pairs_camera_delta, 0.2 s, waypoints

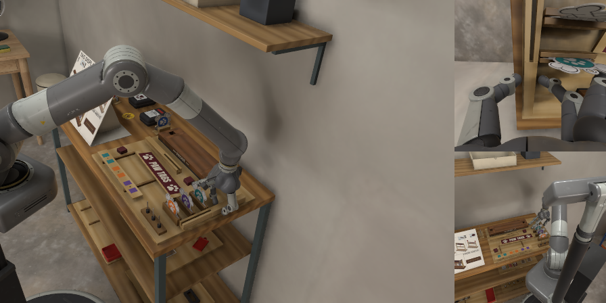R -25 189 1306, -15 78 61, -59 -56 58, 33, tips 0 -30 175, 30 123 158, 0 27 178, -30 123 158. Base. Camera 937, 10 -82 -57

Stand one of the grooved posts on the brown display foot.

position x=+0 y=+0 z=+0 grip=-9 thumb thumb_x=+0 thumb_y=+4 thumb_z=+0 index index_x=+0 index_y=+2 index_z=-2 middle middle_x=+0 middle_y=-5 middle_z=+0 ring ring_x=+0 ring_y=+2 ring_z=-2
